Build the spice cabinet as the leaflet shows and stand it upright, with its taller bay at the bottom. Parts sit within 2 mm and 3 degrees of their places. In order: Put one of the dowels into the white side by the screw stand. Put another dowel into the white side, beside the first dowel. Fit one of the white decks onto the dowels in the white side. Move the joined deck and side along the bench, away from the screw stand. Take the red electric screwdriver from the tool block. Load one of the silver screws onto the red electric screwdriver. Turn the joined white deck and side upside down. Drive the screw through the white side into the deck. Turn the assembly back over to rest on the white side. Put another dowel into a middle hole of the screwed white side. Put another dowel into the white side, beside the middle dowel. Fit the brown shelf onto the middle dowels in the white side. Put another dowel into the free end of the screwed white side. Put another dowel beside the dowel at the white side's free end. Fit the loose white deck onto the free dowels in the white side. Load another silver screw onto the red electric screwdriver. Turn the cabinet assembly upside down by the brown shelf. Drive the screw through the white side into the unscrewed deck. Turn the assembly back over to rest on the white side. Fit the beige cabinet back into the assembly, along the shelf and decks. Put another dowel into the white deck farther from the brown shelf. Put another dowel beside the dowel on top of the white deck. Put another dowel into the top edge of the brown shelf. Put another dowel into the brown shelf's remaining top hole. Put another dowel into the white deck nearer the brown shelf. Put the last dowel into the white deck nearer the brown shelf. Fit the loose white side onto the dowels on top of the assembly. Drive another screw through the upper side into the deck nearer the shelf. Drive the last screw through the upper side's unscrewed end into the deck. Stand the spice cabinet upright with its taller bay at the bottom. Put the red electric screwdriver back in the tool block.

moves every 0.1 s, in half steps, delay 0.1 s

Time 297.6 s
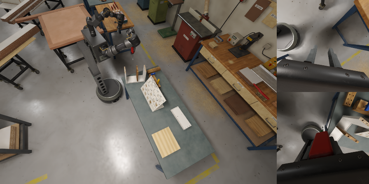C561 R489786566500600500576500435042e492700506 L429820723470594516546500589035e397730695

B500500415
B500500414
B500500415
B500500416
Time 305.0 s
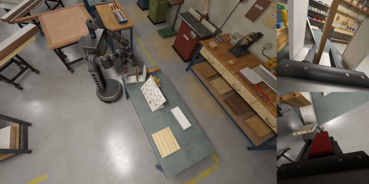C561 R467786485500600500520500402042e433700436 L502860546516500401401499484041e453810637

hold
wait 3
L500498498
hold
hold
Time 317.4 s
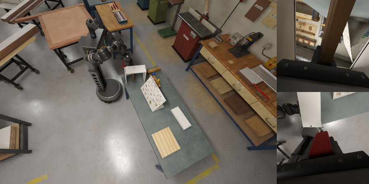C561 R465767500500600500544500410042e429685449 L490857518515500401599500515016e442822629

R483494584500462500500e522484558
R482518578500466500500e530500553
R485528566500470500500e531506545
R490534539502482500500e527514527
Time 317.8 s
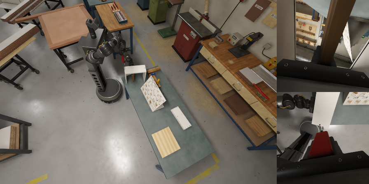C561 R462770516500600499565500424042e434683460 L490857518515500401599500515016e442822629

R494534517e521516512
R496522502
hold
hold
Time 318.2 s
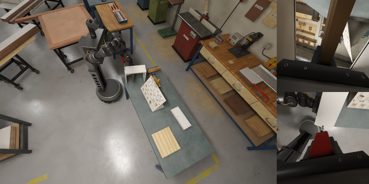C561 R461774517500600500566500425042e437686461 L490857518515500401599500515016e442822629

hold
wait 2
R498498500
R498498502
R498502502
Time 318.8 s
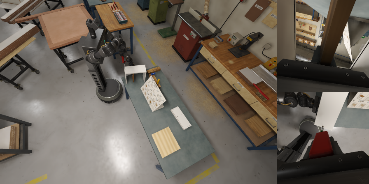C561 R462774517500600500566500425042e438686461 L490857517515500401599500515016e442822629

R496506502
R496508502
R496508502
R498508500
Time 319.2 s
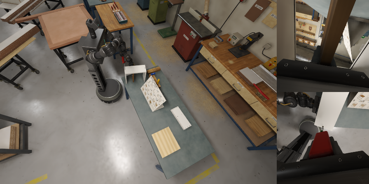C561 R462776518500600500566500425042e439687462 L490857518515500401599500515016e442822629

R496510500
R496510500
R496510500
R498510500
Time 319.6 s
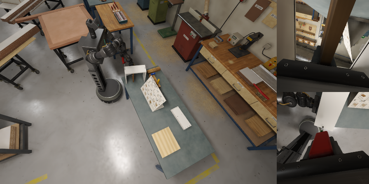C561 R461778518500600500566500425042e440688461 L490857517515500401599500515016e442822629

R498510500
R496508502
R496508502
R496508500
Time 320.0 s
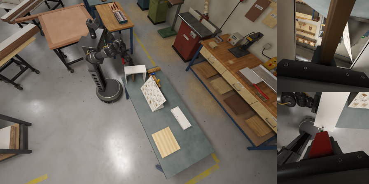C561 R462781518500600500566500425042e441690462 L490857518515500401599500515016e442822629

R496510500
R498510500
R498496500 L498494500
hold
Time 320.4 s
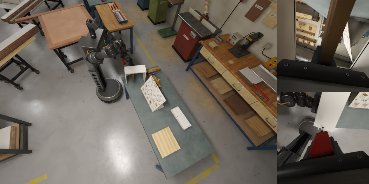C561 R462782518500600500566500425042e442691462 L490857518515500401599500515016e442822629

hold
hold
hold
hold
hold
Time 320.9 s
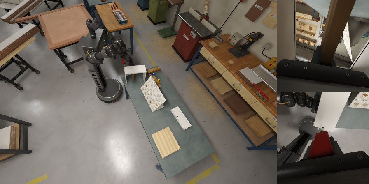C561 R462782518500600500566500425042e442691461 L490857518515500401599500515016e442822629

R496502500
R496506500
R496510500
hold
R498512500498500500500
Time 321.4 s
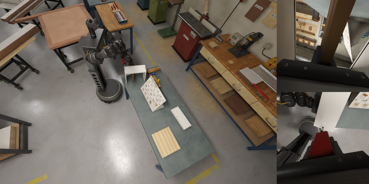C561 R461782518500600501566500425042e442691461 L490857518515500401599500515016e442822629

hold
hold
hold
hold
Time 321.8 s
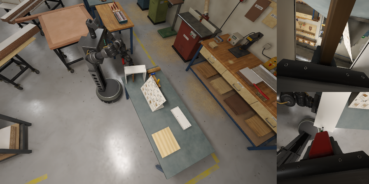C561 R461783518500600500567500425042e442691462 L490857518515500401599500515016e442822629

R498510498
hold
R498510500
R498510500
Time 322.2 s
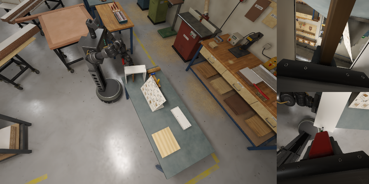C561 R461783518500600500567500426042e442691462 L490857518515500401599500515016e442822629

hold
R498510498
hold
R498508498
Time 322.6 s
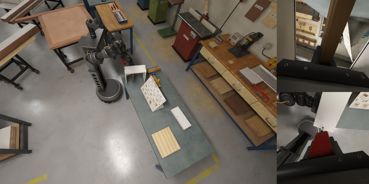C561 R461784518500600500567500426042e443691462 L490857518515500401599500515016e442822629

R498510500
hold
R498508500
R498508498
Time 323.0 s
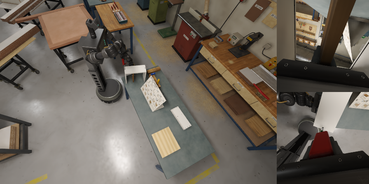C561 R461784518500600500567500426042e443692462 L490857517515500401599500515016e442822629

R498510498
hold
R498510500
hold
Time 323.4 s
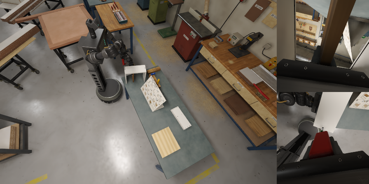C561 R461785518500600500568500426042e443692462 L490857517515500401599500515016e442822629

R498510500
hold
hold
R500510498
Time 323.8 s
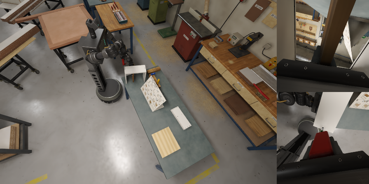C561 R461786518500600500568500426042e444693462 L490857517515500401599500515016e442822629

hold
R498510500
R498510500
hold
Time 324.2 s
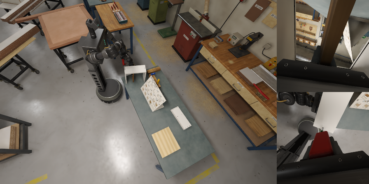C561 R461786518500600500568500427042e444693462 L490857517514500401599500514016e442822629

hold
R500510498
hold
R498510500
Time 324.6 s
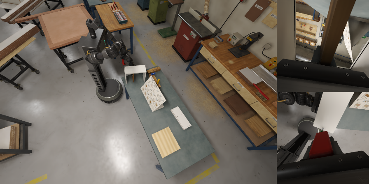C561 R461787518500600500568500427042e444693462 L490857517514500401599500514016e442822629

R498510500
hold
hold
R500510498
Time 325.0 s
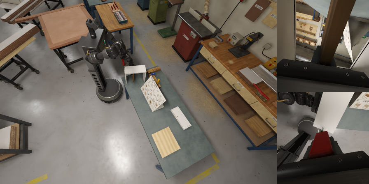C561 R461787518500600500568500427042e445694462 L490857517514500401599500514016e443822629

hold
R498510498
hold
R498510500
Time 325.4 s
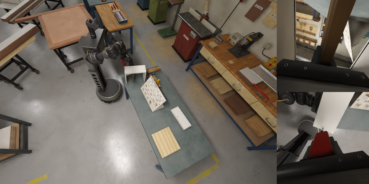C561 R461788518500600500568500427042e445694462 L490857517514500401599500514016e443822629

hold
hold
R500510498
hold
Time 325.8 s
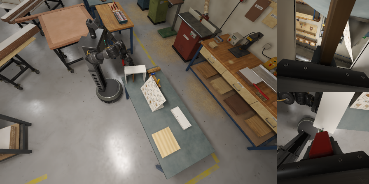C561 R461788518500600500569500427042e445694462 L490857517514500401599500514016e443821629

hold
R500510500
hold
R498510500
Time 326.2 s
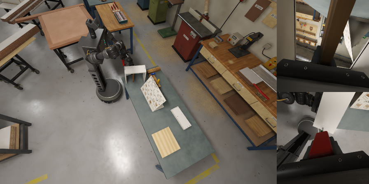C561 R461789518500600500569500427042e445694463 L490857517514500401599500514016e443821629

hold
R500510498
R500510498
R500510498
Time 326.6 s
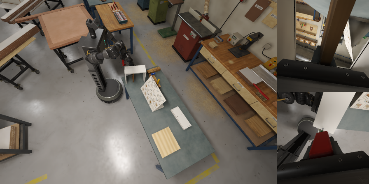C561 R461789518500600500569500428042e445695462 L490857517513500401599500513016e443821628

hold
R500510498
R500510498
hold
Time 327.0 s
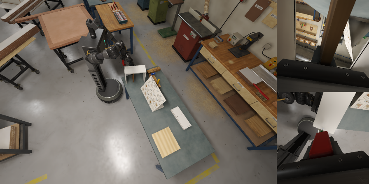C561 R461789518500600500567501426042e446695462 L490857517514500401599500514016e442822629

hold
hold
R500512498
hold
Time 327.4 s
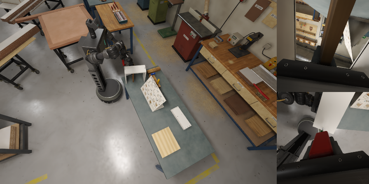C561 R461789518500600500568500427042e446695462 L490857517514500401599500514016e442822629

hold
hold
R500510498
hold
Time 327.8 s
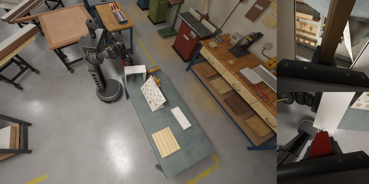C561 R461789518500600500569500427042e446695462 L490857517514500401599500514016e443822629

R500512498
hold
hold
hold
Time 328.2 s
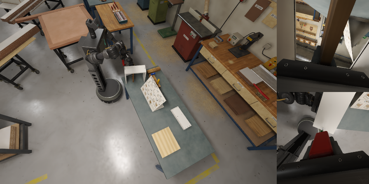C561 R461789518500600500569500427042e446695462 L490857517514500401599500514016e443821629

hold
hold
hold
hold
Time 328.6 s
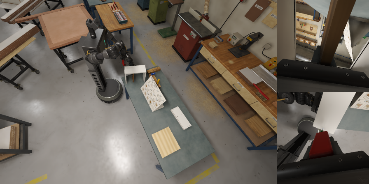C561 R461789518500600500569500427042e446695462 L490857517514500401599500514016e443821629

hold
hold
hold
hold
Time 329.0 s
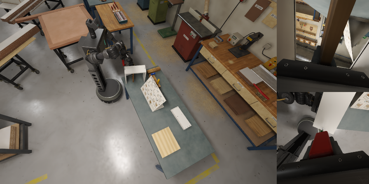C561 R461790518500600500569500428042e446695462 L490857517514500401599500514016e443821629

hold
R500510498
R500510498
R500512498
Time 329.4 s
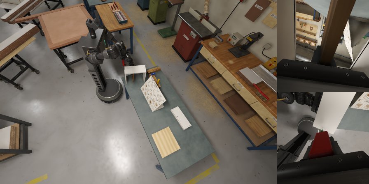C561 R461790518500600500569500428042e446695462 L490857517513500401599500513016e443821629

hold
hold
hold
hold
